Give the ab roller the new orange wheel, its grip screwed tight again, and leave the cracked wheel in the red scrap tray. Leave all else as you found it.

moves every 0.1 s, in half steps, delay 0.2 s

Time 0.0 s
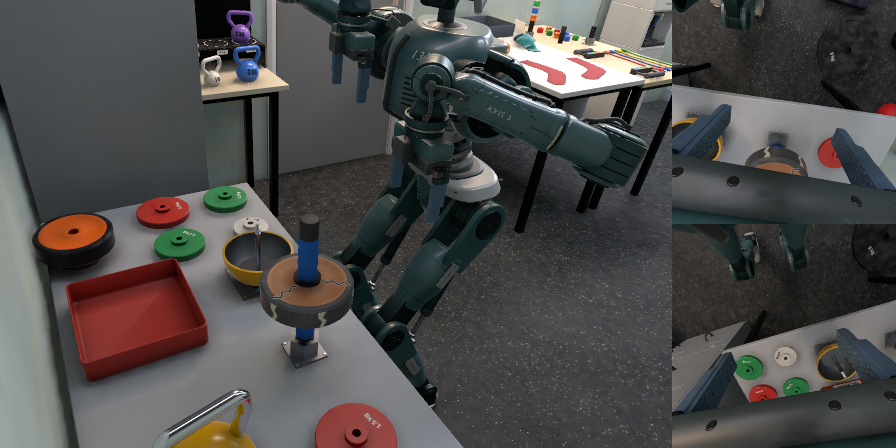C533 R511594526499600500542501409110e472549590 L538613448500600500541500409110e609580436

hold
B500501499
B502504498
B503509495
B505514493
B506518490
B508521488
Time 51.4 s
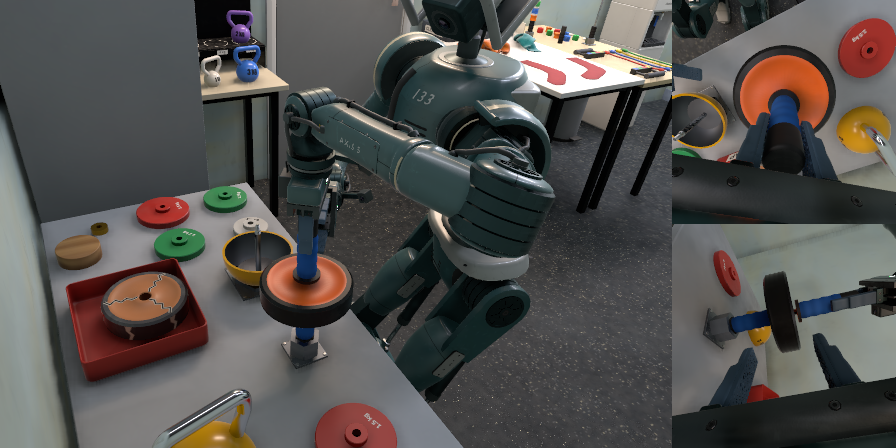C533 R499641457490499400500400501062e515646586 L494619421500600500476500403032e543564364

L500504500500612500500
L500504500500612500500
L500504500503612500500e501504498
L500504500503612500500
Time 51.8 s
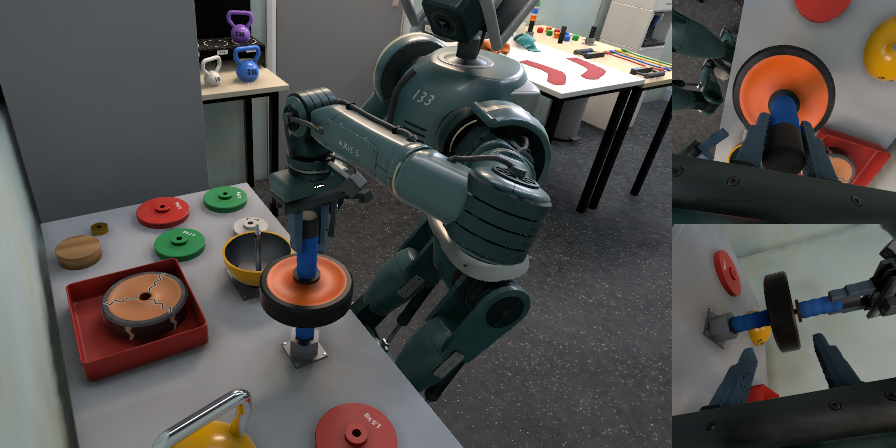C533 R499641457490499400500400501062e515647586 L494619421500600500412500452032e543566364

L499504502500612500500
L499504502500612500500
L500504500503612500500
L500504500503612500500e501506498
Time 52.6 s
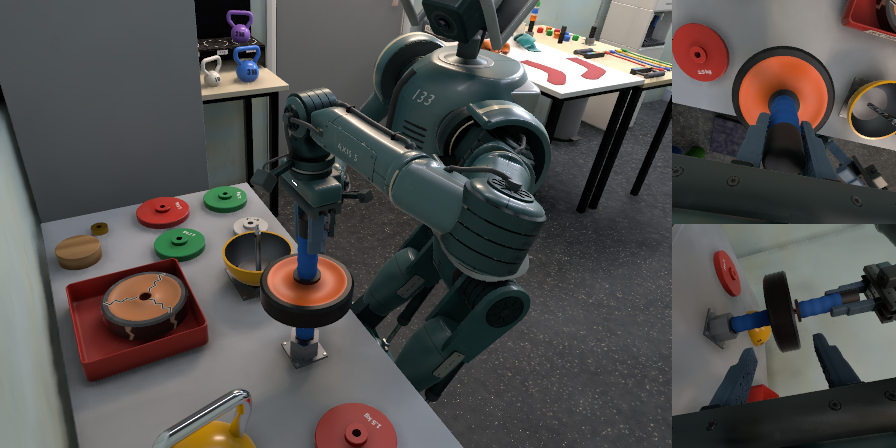C533 R499641457490499400500400501062e515646586 L494619421500600500461500592032e542569363

L500504500502598501500
L500504500503580500500
L500504500501548498500
hold
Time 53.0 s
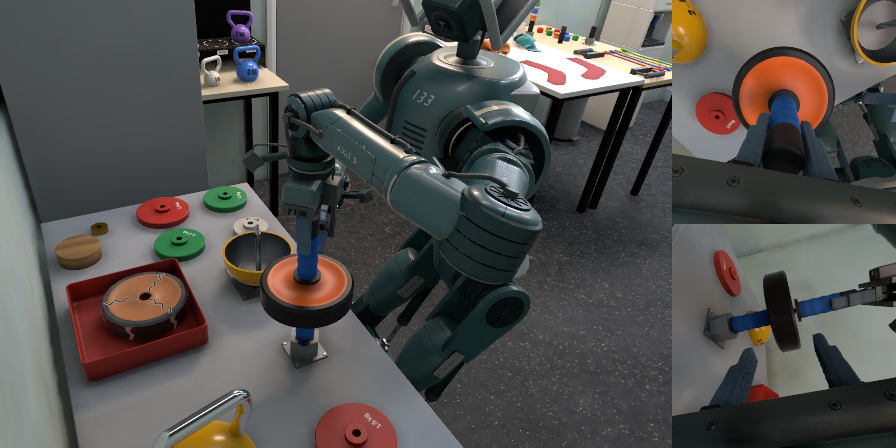C533 R499641457490499400500400501062e515647586 L494619421500600500535500594032e541571363

hold
L500504500
L500500500500500500500
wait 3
L500500500500500500510
hold
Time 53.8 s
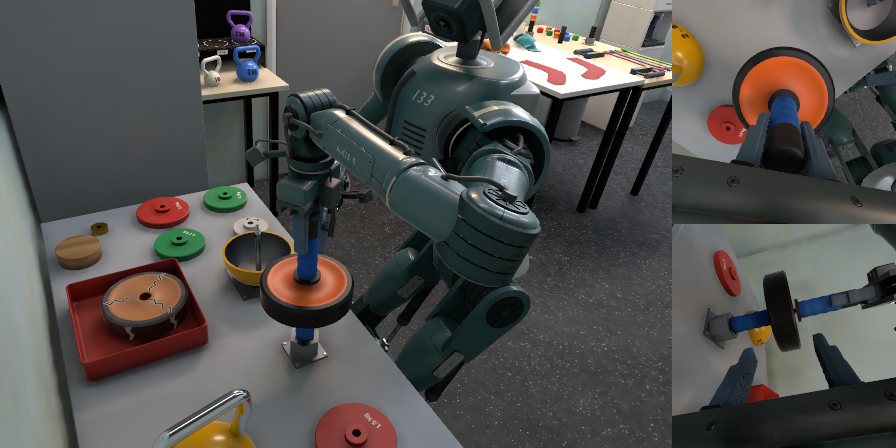C533 R499641457490499400500400501062e515647586 L494619421500600500547500588032e541572363

hold
hold
L500500500500498500500
L500502500500474500500
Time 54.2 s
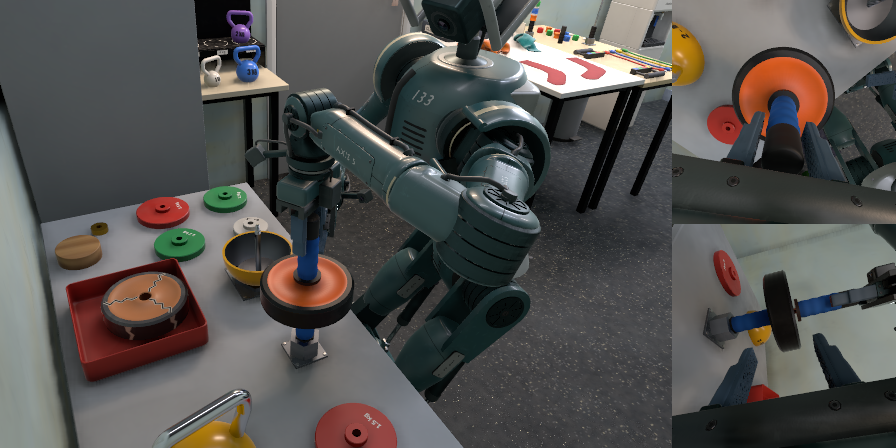C533 R499641457490499400500400501062e515647586 L494619421500600500547500588042e541572363

L500504500500442500500
L500504500500416500500
L500502500500400500500e502494501
L500500500500392500500
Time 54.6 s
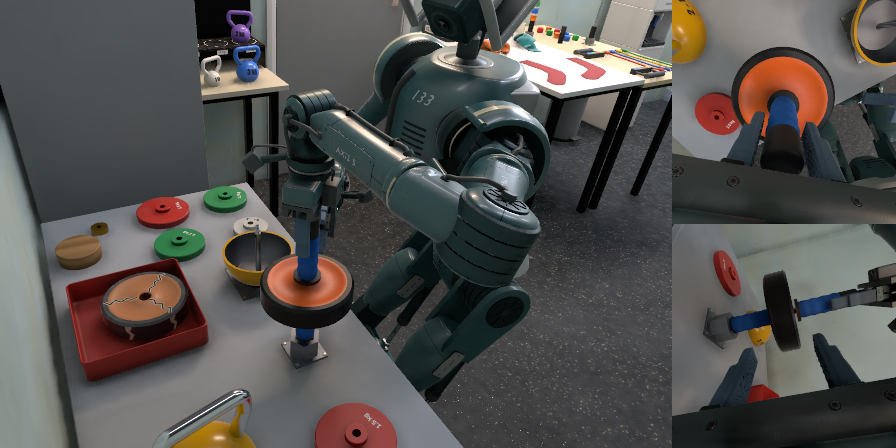C533 R499641457490499400500400501062e515647586 L494619421500600500520500598042e541572363

L500498500499390502500e504488501
L500500500499388502500
L499500502500390500500
L500500500500390500500
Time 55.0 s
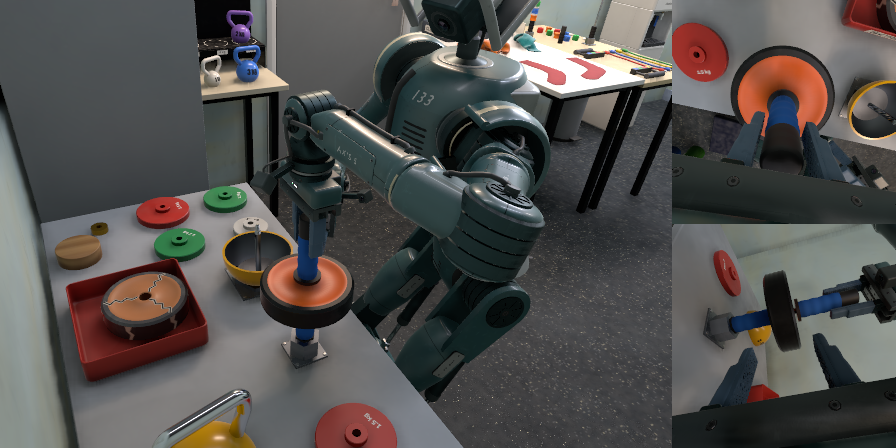C533 R499641457490499400500400501062e515647586 L494619421500600500443500582042e542571363

L500500500500390500500e504488501
L500498500500390500500
L500498500498390499500
L500500500498390499500
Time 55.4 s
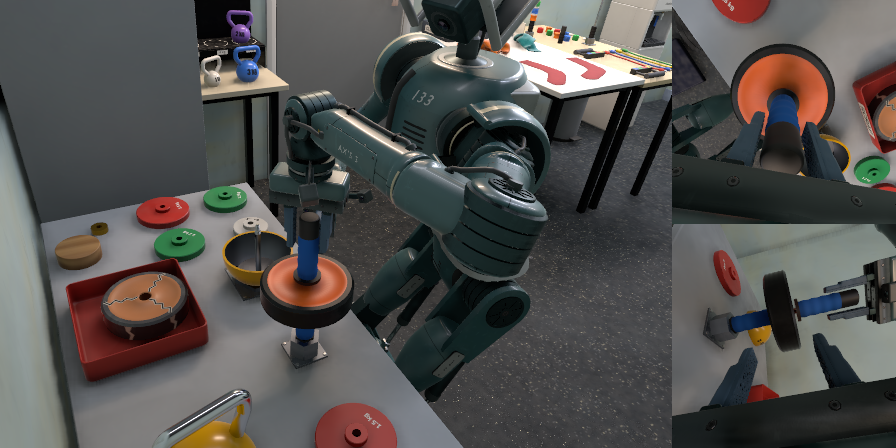C533 R499641457490499400500400501062e515647586 L494619421500600500401500513042e542569363

L500500500500390500500e503490503
L500500500500390500500
L500500500500388500500
L500500500500388500500e504490501
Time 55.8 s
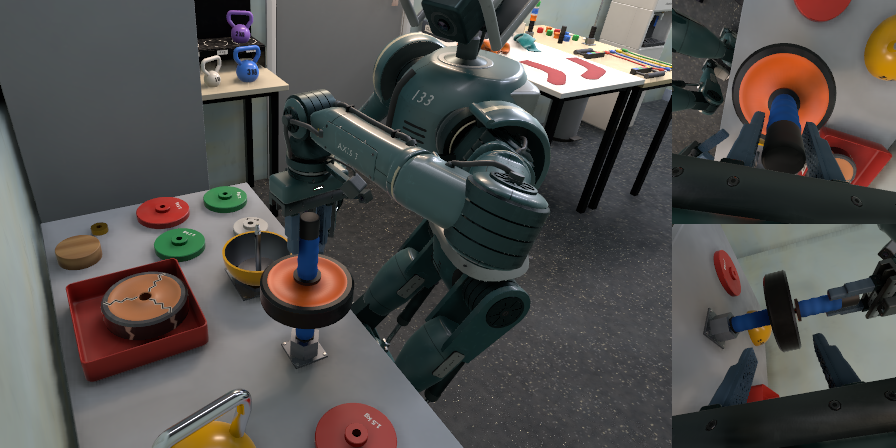C533 R499641457490499400500400501062e515647586 L494619421500600500424500435042e543567364

L500500500500390500500
L500500500499390502500
L500500500498390499500e500490503
L500500500500390500500
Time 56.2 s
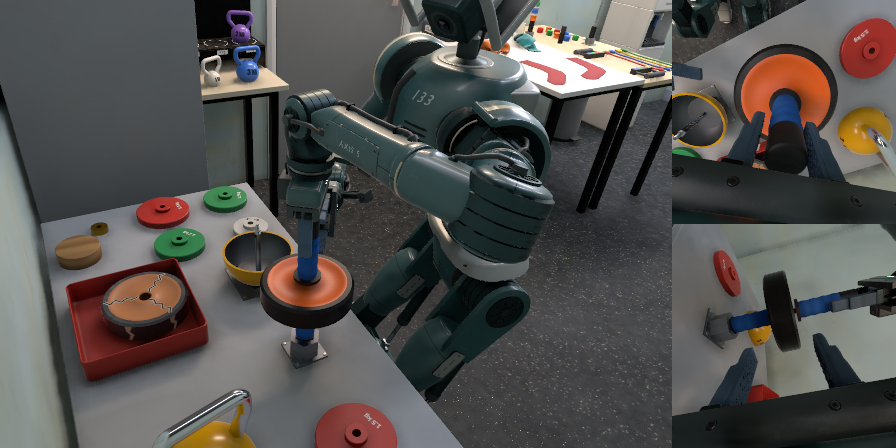C533 R499641457490499400500400501062e515647586 L494619421500600500496500400042e543566364

L500500500500390500500
L500500500500400500500e503490503
L500498500500416500500
L500498500500448500500
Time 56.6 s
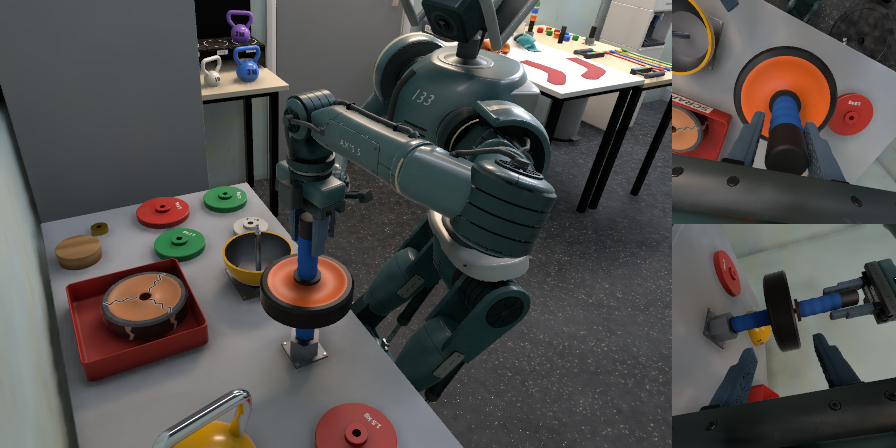C533 R499641457490499400500400501062e515647586 L494619421500600500571500429042e544564364

L500500500500480500500
hold
L500500500500500500460
L500500500500500500460
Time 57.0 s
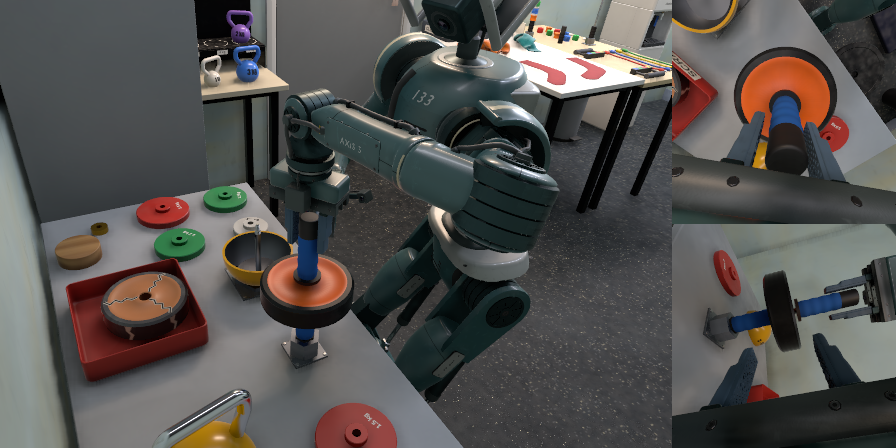C533 R499641457490499400500400501062e515647586 L494619421500600500589500455042e544563365

L500500500500500500460
L500502500500500500467
L500500500500502500500
L500502500500526500500
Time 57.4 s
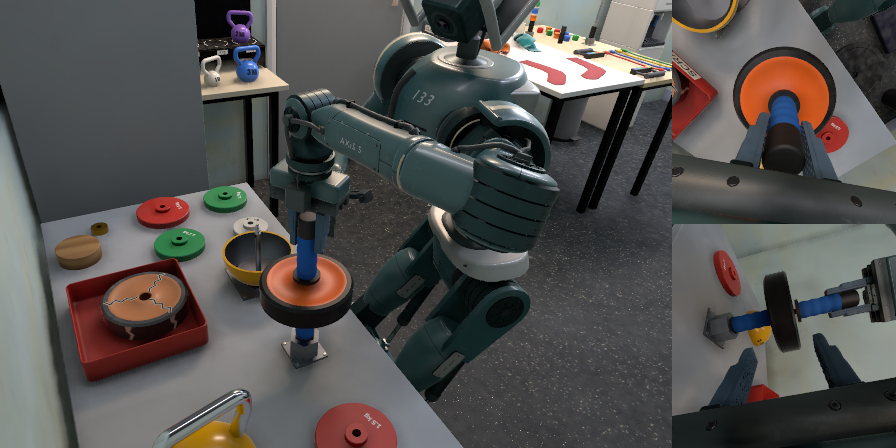C533 R499641457490499400500400501062e515647586 L494619421500600500589500455032e544563365

L500502500500558500500
L500502500500586500500e497502500
L500502500500602500500
L500502500500608500500
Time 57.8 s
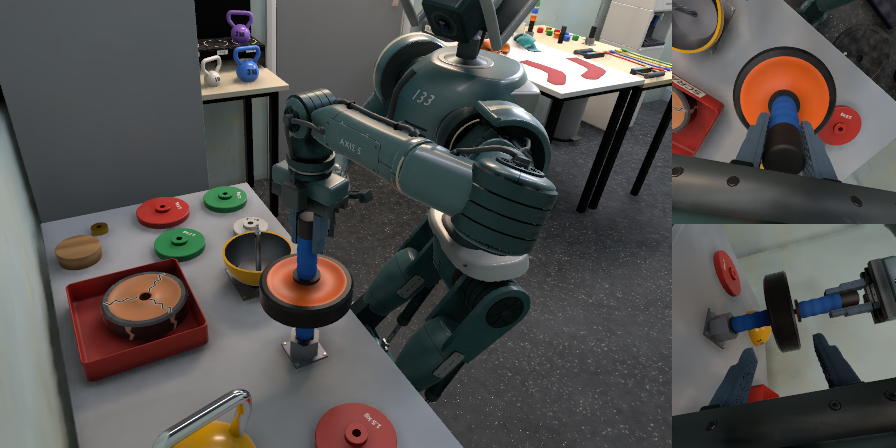C533 R499641457490499400500400501062e515647586 L494619421500600500573500431032e544564364

L498502499500610500500
L498502499500612500500e498506499
L497502500502610501500
L497502500502610501500
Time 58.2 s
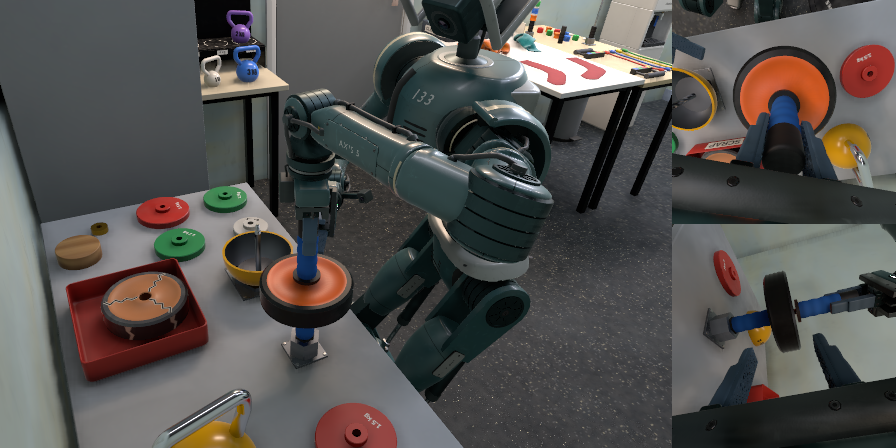C533 R499641457490499400500400501062e515646586 L494619421501600500500500400032e543565364

L497502500502610501500e498508499
L499502502502612501500
L499502502502610501500
L499502502502610501500e500510497
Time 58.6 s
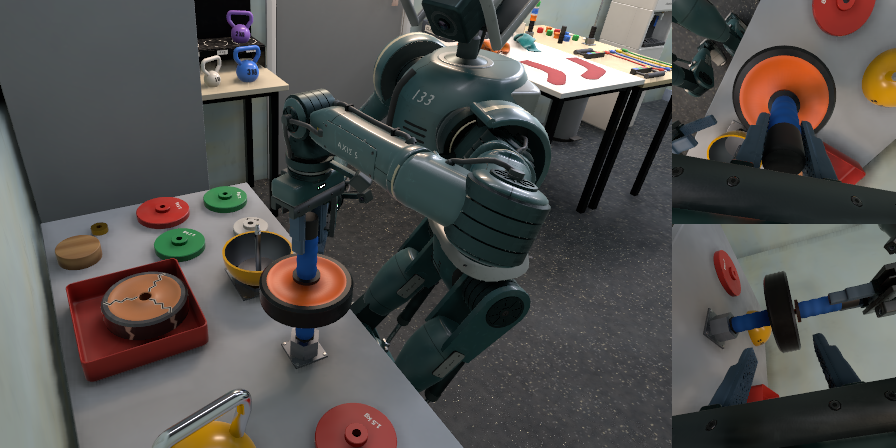C533 R499641457490499400500400501062e515647586 L494619421501600500426500433032e542567364

L499502502503612500500
L499502502503612500500e501504498
L500502500503610500500
L500502500503610500500
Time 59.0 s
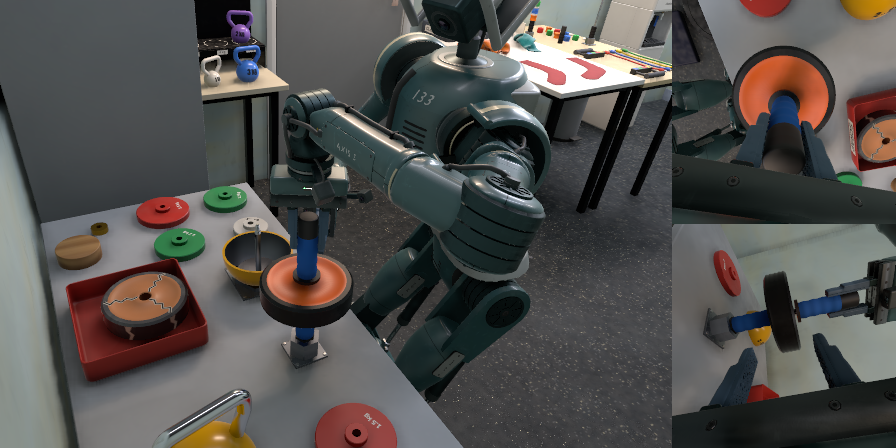C533 R499641457490499400500400501062e515647586 L494619421501600499400501509032e542569364

L500502500503612500500
L499502502503612500500e501504498
L500502503503610500500
L500502503501610498500
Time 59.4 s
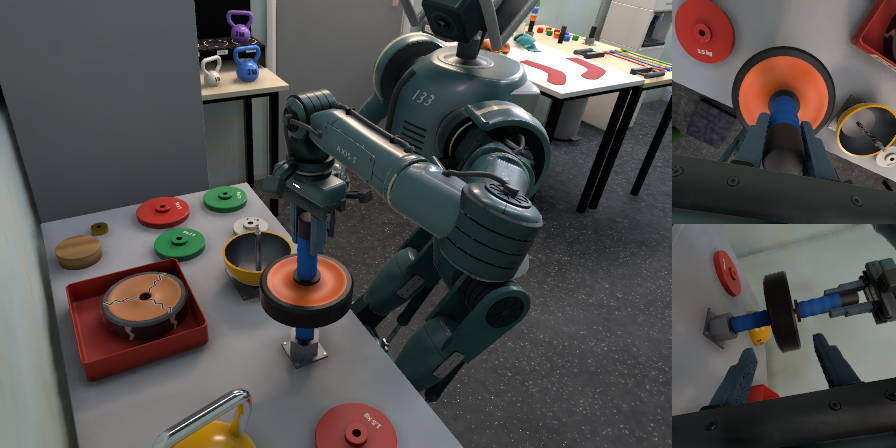C533 R499641457490499400500400501062e515647586 L494619421500600499440501580032e542571363

L500502500501610498500
L500502500501600498500e503504497
L500502500501584498510
L500502500501552498500
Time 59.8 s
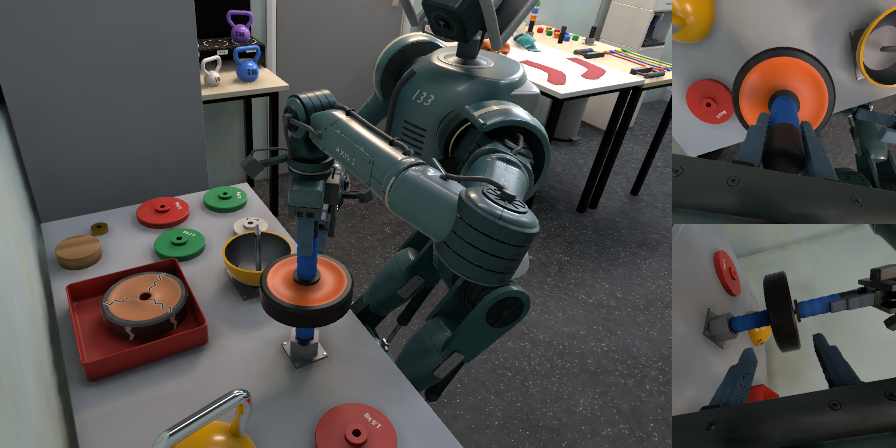C533 R499641457490499400500400501062e515647586 L494619421500600500517501598032e541572363

L500500500501520498500
hold
L500500500500498500500
L500500500500472500500
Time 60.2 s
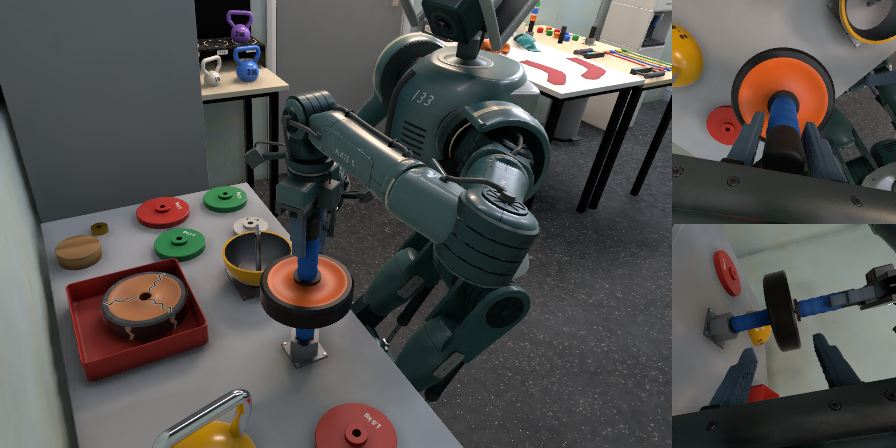C533 R499641457490499400500400501062e515647586 L494620421501600500548500588042e541572363

L500500500500442500500
L500500500499416502500
L500500500499398502500e504490501
L500500500500392500500
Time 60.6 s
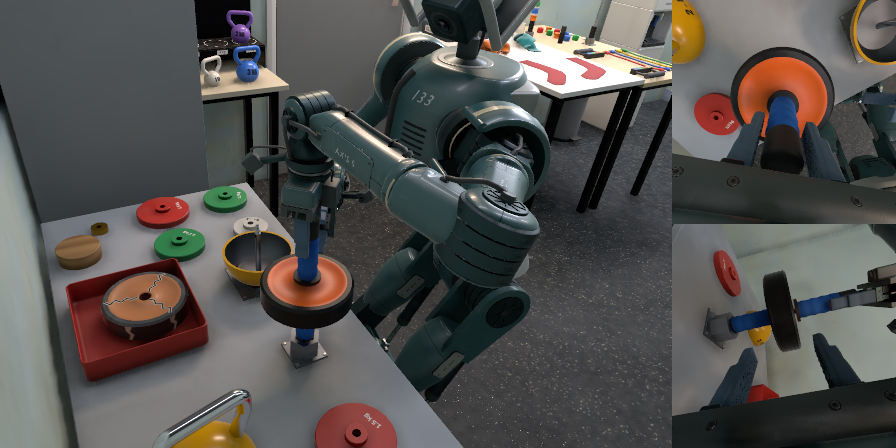C533 R499641457490499400500400501062e515647586 L494620421500600500520500598042e541572363

L500500500500390500500
L500500500500390500500e500492503
L500500500498390499500
L500500500498388499500
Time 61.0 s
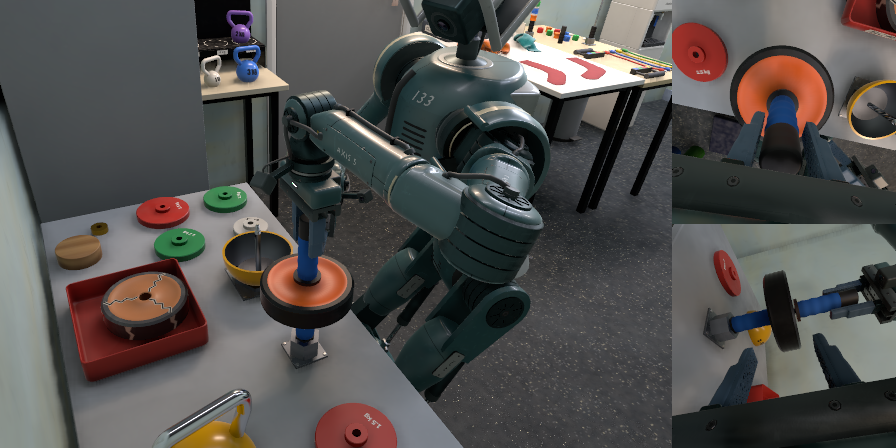C533 R499641457490499400500400501062e515647586 L494620421500600500443500582042e542571363

L500500500499390502500e503488503
L500500500499390502500
L500498500500390500500
L500500500500390500500
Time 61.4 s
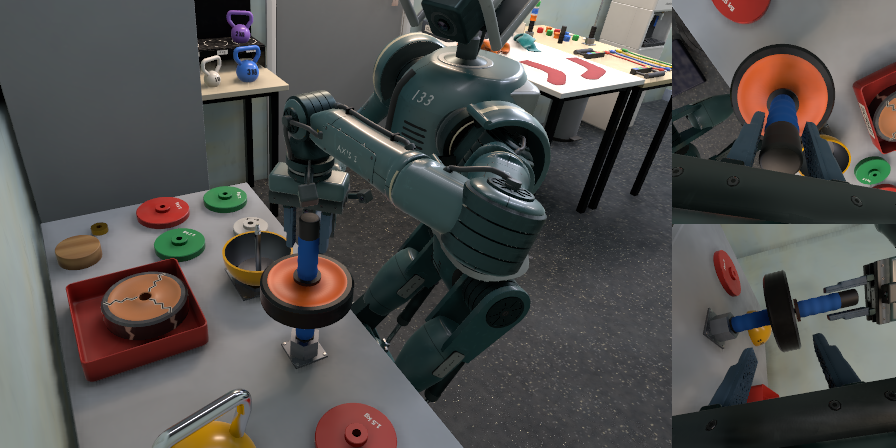C533 R499641457490499400500400501062e515647586 L494620421500600500401500513042e542569363

L500500500500390500500e503490503
L500500500500390500500
L500500500500390500500
L500500500500388500500e500492503
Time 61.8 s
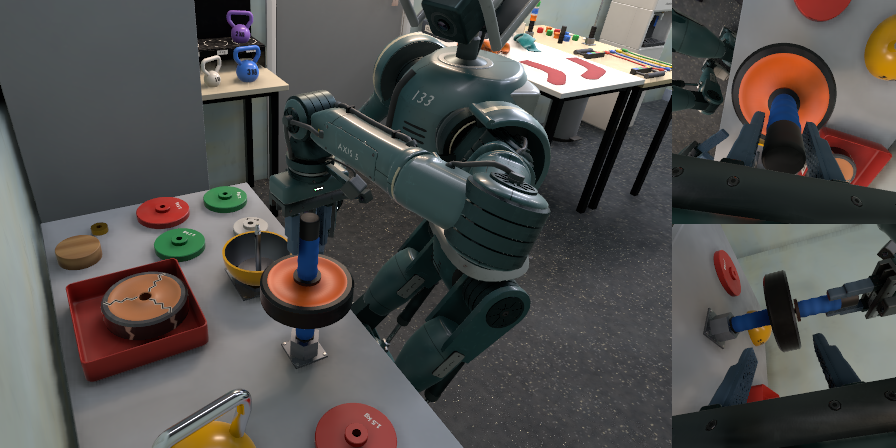C533 R499641457490499400500400501062e515647586 L494620421500600500424500435042e543568364

L500500500498390499500
L500500500500390500500
L500500500500388500500e506486502
L500500500500388500500
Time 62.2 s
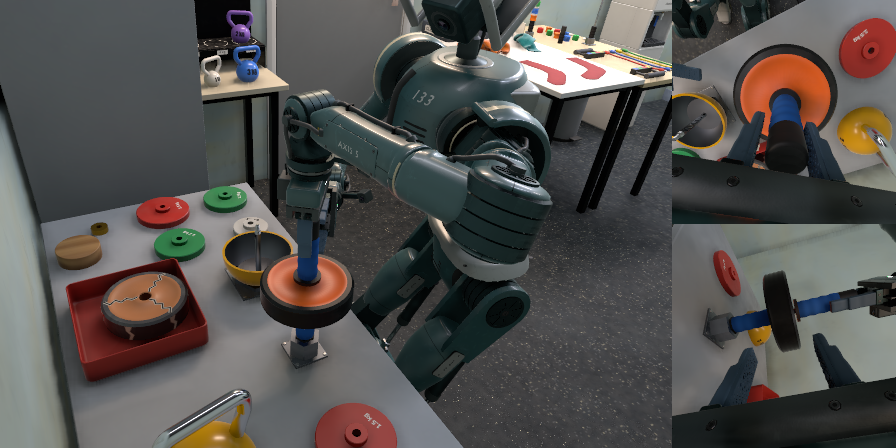C533 R499641457490499400500400501062e515647586 L494620421501600500496500400042e543566364

L500500500499390502500
L500500500500402500500
L500500500500416500500
L500500500500446500500
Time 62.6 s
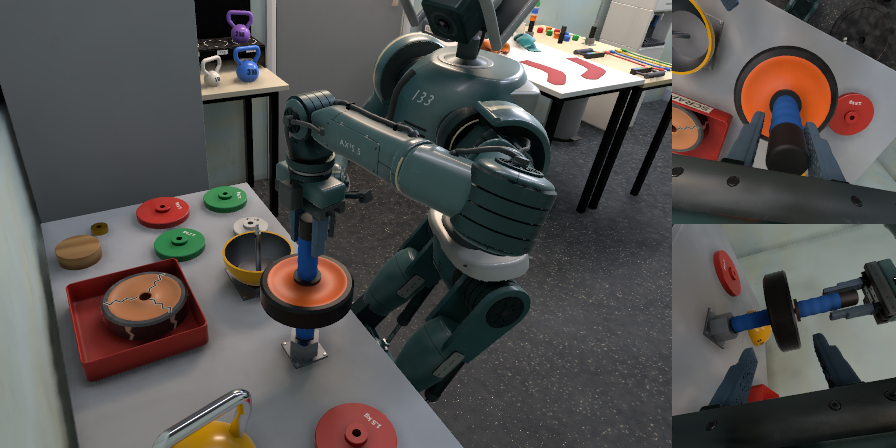C533 R499641457490499400500400501062e515647586 L494620421500600500571500429042e544564364

Le500494503
hold
L500500500500500500460
L500500500500500500460
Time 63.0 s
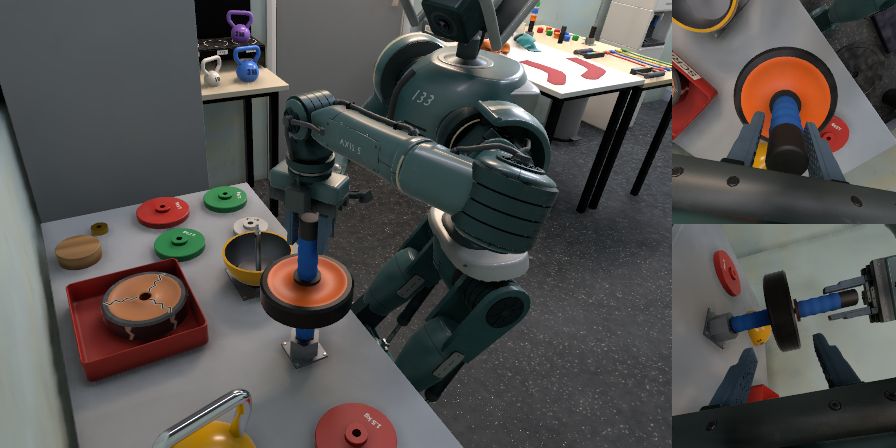C533 R499641457490499400500400501062e515647586 L494620421500600500589500455042e544563365

L500500500500500500460
L500500500500502500467
hold
L500500500500500500500
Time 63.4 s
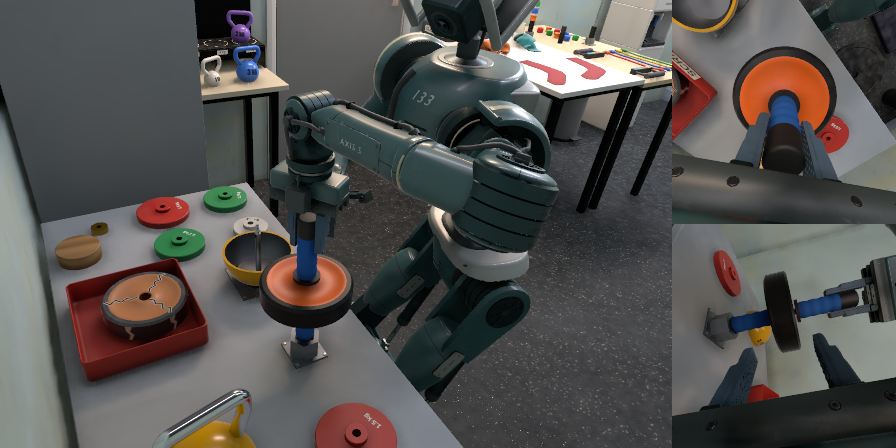C533 R499641457490499400500400501062e515647586 L494620421500600500590500455032e544563365

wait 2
L500500500500532500500
L500500500500566500500
L500500500500590500500e498504499
L500500500500604500500
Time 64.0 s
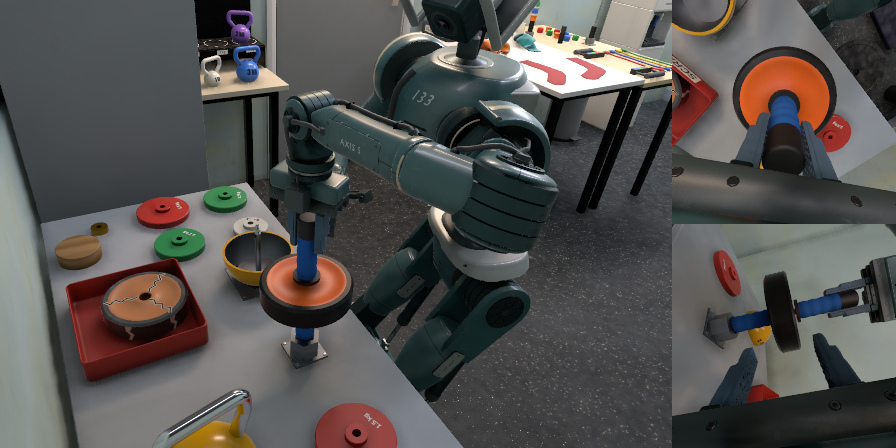C533 R499641457490499400500400501062e515647586 L494620421500600500585500447032e544563365

L500500500500610500500
L498500499500610500500e498508499
L497500500500610500500
L499500502500612500500
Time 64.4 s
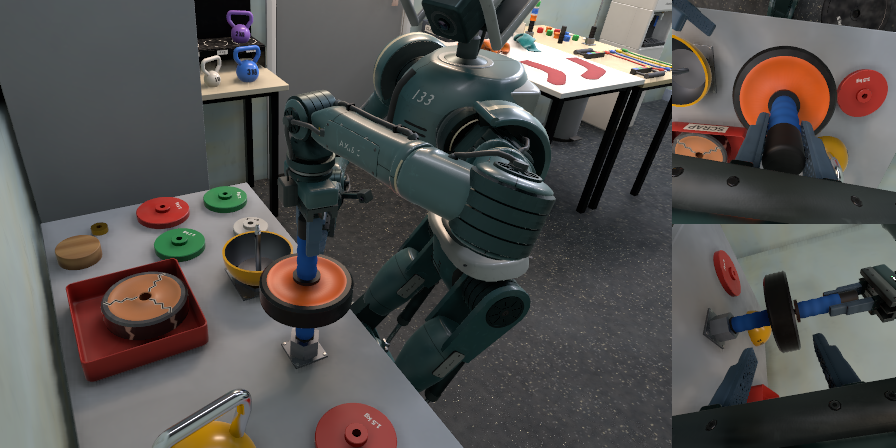C533 R499641457490499400500400501062e515647586 L494620421500600500527500404032e543565364

L499500502502612501500e498506499
L500500500502610501500
L500500500502610501500
L500500500502610501500e501506498
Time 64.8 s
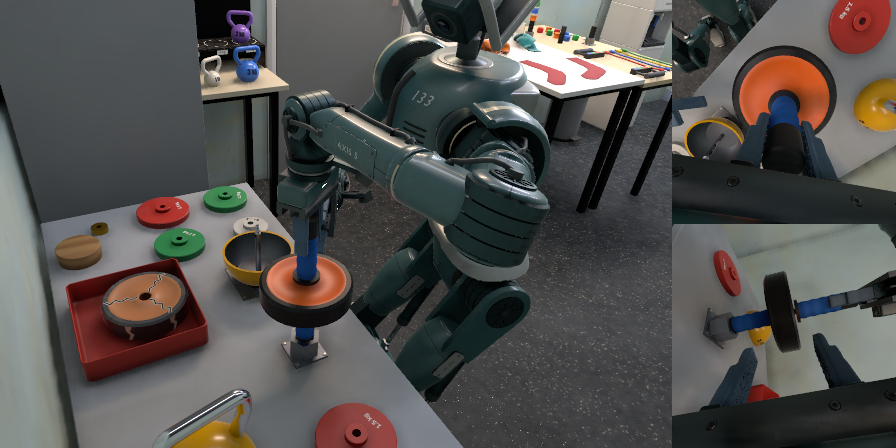C533 R499641457490499400500400501062e515647586 L494620421501600500446500416032e542567364

L499500502502610501500
L499500502502612501500
L499500502503612500500
L499500502503610500500e501504498
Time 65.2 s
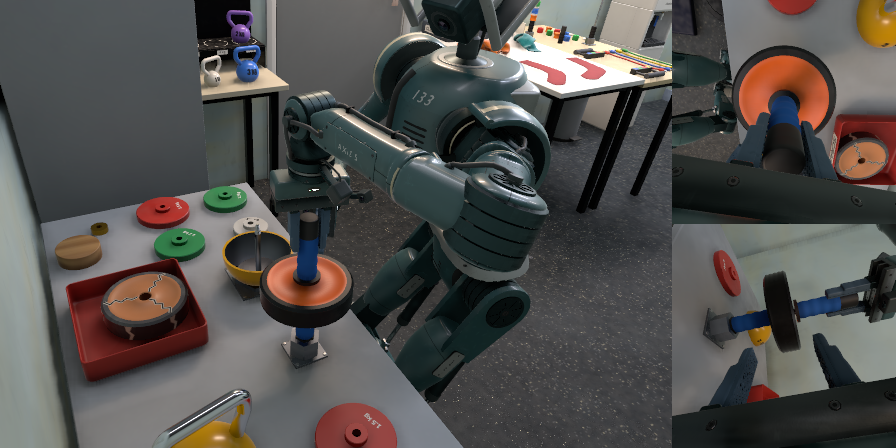C533 R499641457490499400500400501062e515647586 L494620421500600499402500482032e542568364

L500500500503610500500
L500500500503610500500
L500500500503610500500
L499500502503610500500e500502500
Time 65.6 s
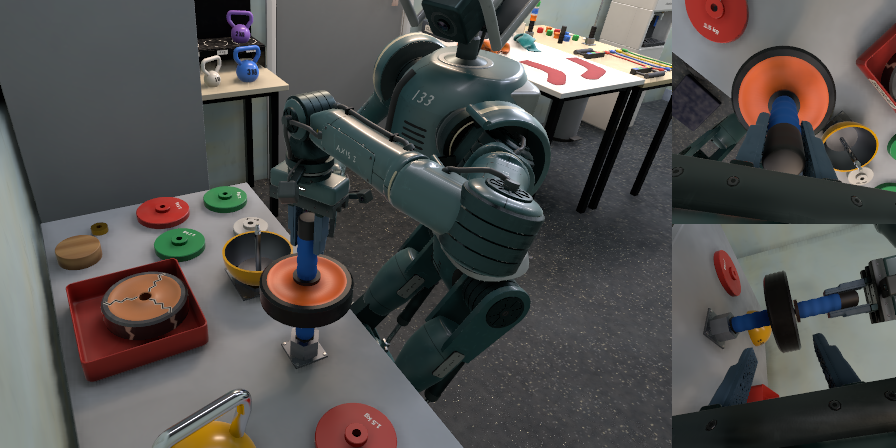C533 R499641457490499400500400501062e515647586 L494620421500600499421501561032e542570363

L500500503501612498500
L500500503501608498500
L500500500503596500500
L501500498503580500510
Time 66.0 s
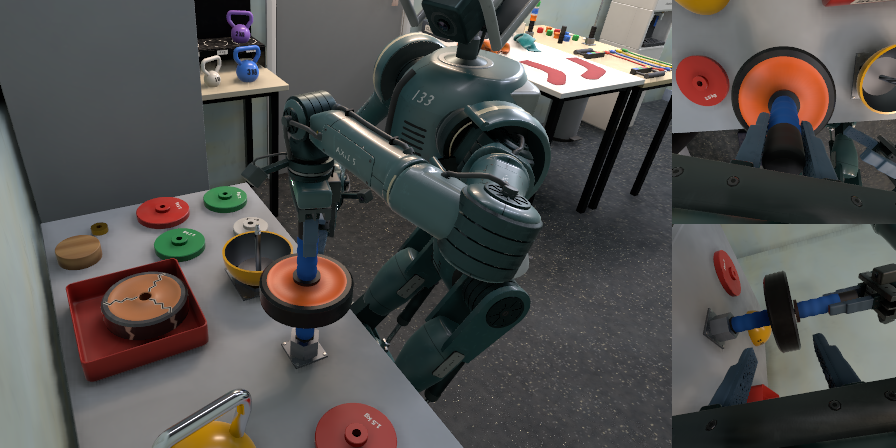C533 R499641457490499400500400501062e515647586 L494620421500600499491501600032e541571363

L500500500501546498500
L500500500500516500500
hold
L500500500500494500500
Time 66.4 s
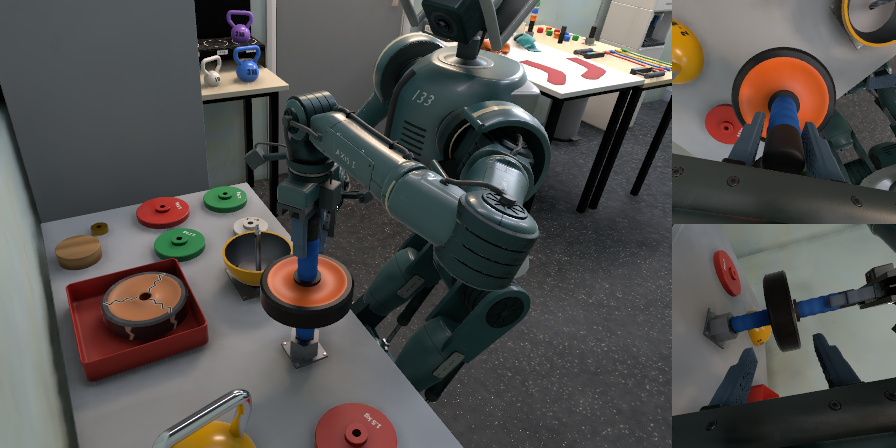C533 R499641457490499400500400501062e515647586 L494620421500600500546500589042e541573363

L500500500500466500500e502492501
L500500500500436500500
L502500501500412500500
L500500500500398500500e502492501
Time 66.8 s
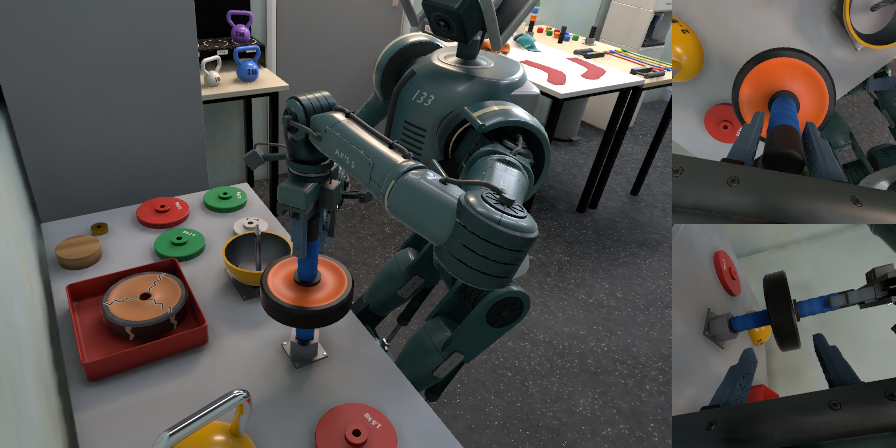C533 R499641457490499400500400501062e515647586 L494620421500600500538500592042e541573363

L500500500500390500500
L500500500500388500500
L500500500500390500500e504490501
L500500500500390500500
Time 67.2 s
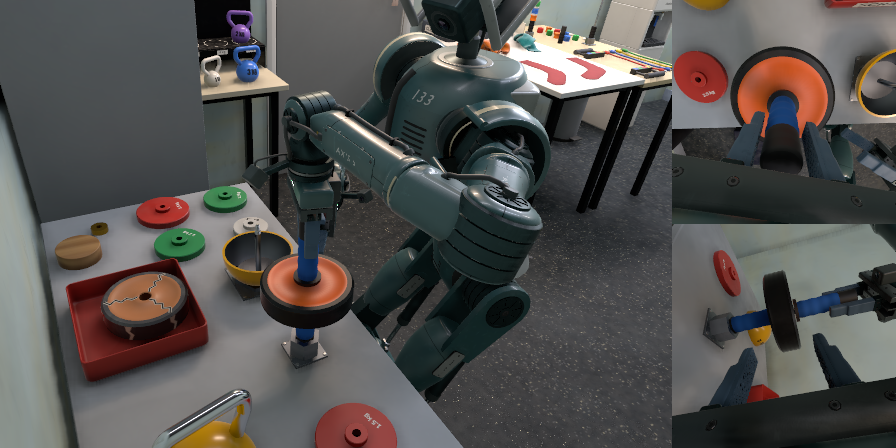C533 R499641457490499400500400501062e515647586 L494620421500600500467500594042e542571363

L500500500497390500500
L500500500498390499500
L500500500500390500500e503488503
L500500500500390500500
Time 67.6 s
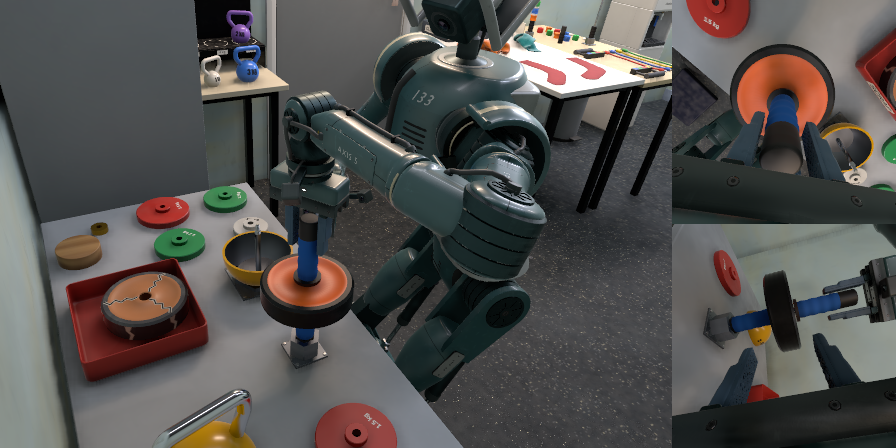C533 R499641457490499400500400501062e515647586 L494620421500600500408500539042e542570363

L500500500500390500500
L500500500500390500500
L500500500498390499500e500488503
L500500500498390499500
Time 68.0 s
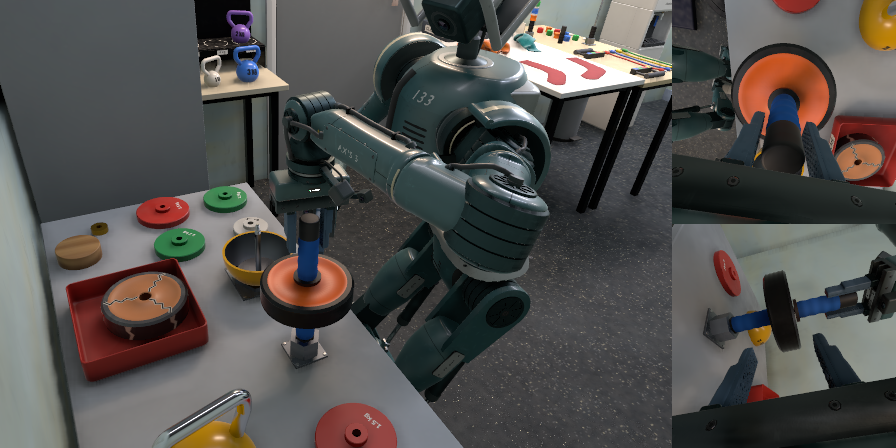C533 R499641457490499400500400501062e515647586 L494620421500600500409500458042e543568363

L500500500499390502500
L500500500499388502500e503492503
L500500500500388500500
L499500502500390500500
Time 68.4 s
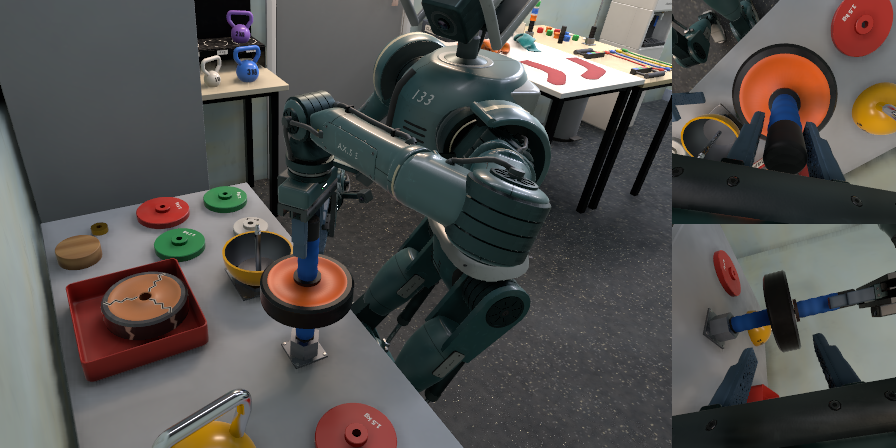C533 R499641457490499400500400501062e515647586 L494620421500600500469500405042e543567364

L500500500500390500500e503488503
L500500500500390500500
L500498500500390500500
L500500500500392500500e503490503
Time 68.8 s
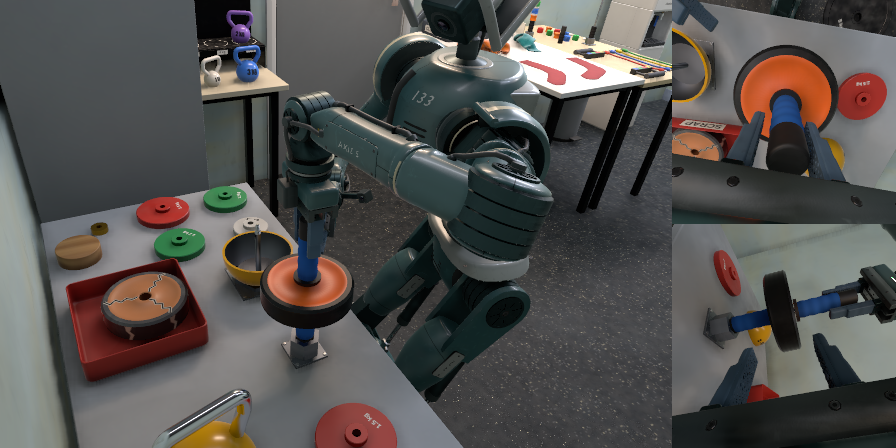C533 R499641457490499400500400501062e515647586 L494620421500600500550500413042e543564364

L500500500500404500500
L500500500500422500500
L500500500500454500500
L500500500500484500500
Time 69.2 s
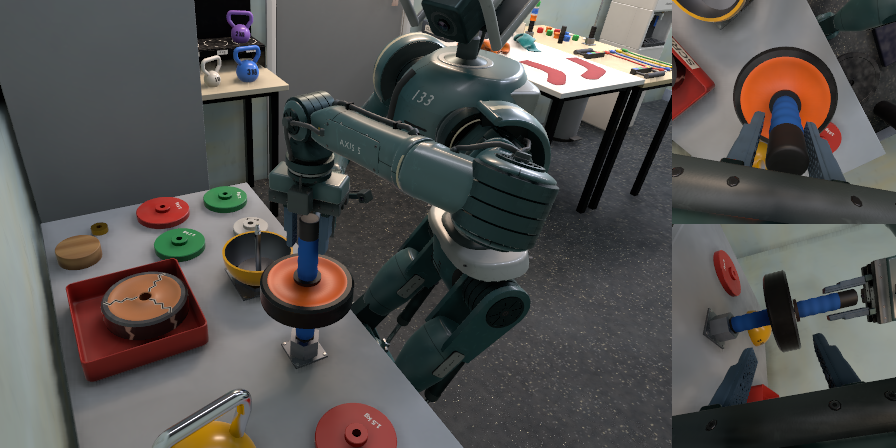C533 R499641457490499400500400501062e515647586 L494620421500600500597500474042e544562365

hold
L500500500500500500460
L500500500500500500460
L500500500500500500460
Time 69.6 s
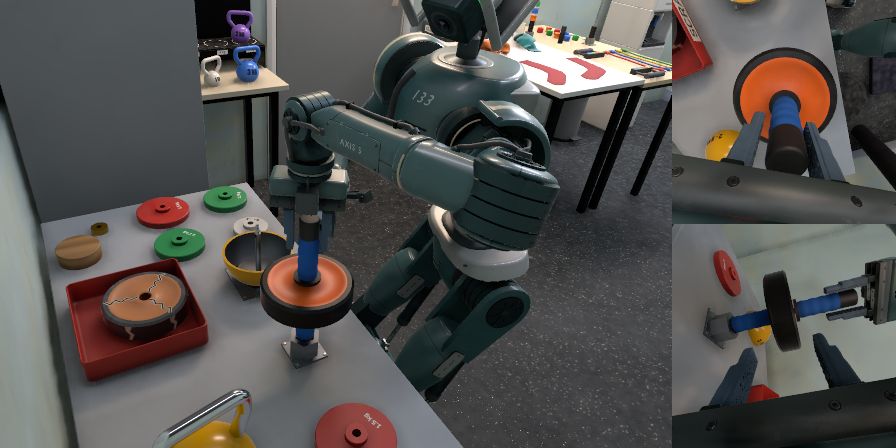C533 R499641457490499400500400501062e515647586 L494620421500600501600500495042e544562365

L500500500500500500466
hold
hold
L500500500500506500500
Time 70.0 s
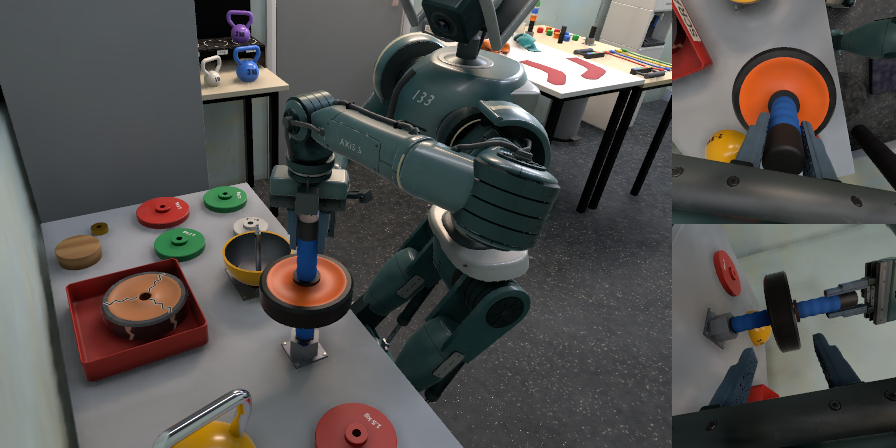C533 R499641457490499400500400501062e515647586 L494620421500600501600500495032e544562365

L500500500500532500500
L500500500500562500500e499498502
L500500500500586500500
L500500500500602500500
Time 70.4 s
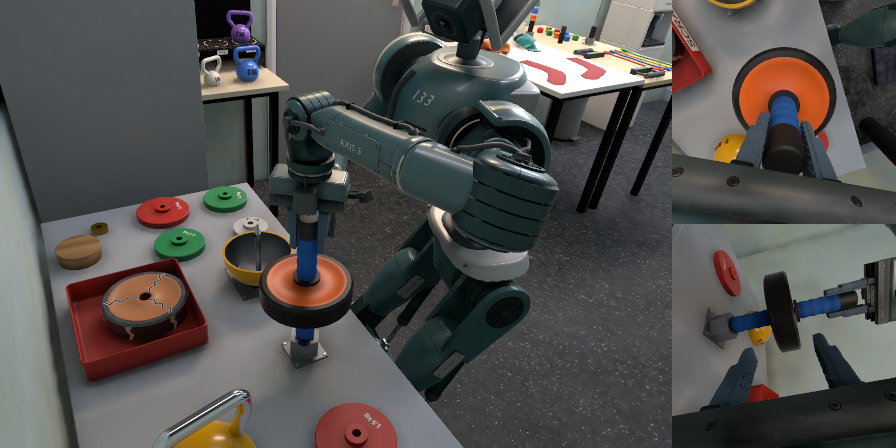C533 R499641457490499400500400501062e515647586 L494620421500600501598500478032e544563365

L498500499500608500500
L498500499500608500500e497510497
L498500499500608500500
L498500499502608501500e501504498
